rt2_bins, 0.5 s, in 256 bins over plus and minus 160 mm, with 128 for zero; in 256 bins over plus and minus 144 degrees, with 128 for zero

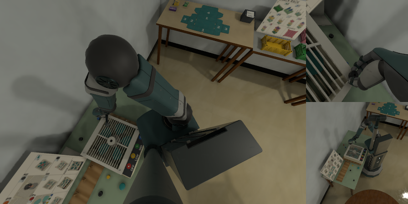R 274 404 877, 0 0 -100, 50 87 0, 15, tips 16 32 124, 24 61 125, 6 62 125. Base. Camera -8 153 1573, 34 -13 -93, -37 -93 0

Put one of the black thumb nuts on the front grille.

0 128 128 126 128 128 128 192 126 98 139 130 144 133 129 145 134 128 128 128
